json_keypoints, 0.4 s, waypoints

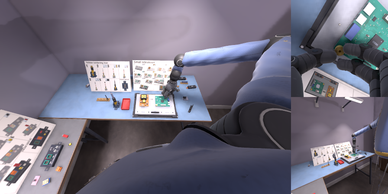R 557 -437 835, -1 7 -100, -16 99 7, 4, tips 0 -17 159, 15 15 161, -15 5 158. Base. Head -22 54. Camera 123 -36 1578, 54 -22 -81, -38 -93 0
{"arm": {"points": [557.8, -445.2, 954.6, 558.8, -449.4, 834.1, 555.0, -425.3, 835.7], "thumb": [0.0, -16.5, 159.1], "index": [15.2, 15.4, 161.2], "middle": [-15.2, 5.4, 158.0]}, "base": [0.0, 0.0, 0.000], "head": [-0.384, 0.944]}

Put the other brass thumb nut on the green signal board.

{"arm": {"points": [557.9, -445.5, 953.0, 558.6, -447.1, 832.6, 555.5, -427.4, 834.0], "thumb": [0.0, -11.4, 156.4], "index": [15.2, 7.7, 157.2], "middle": [-15.2, 5.4, 158.1]}}
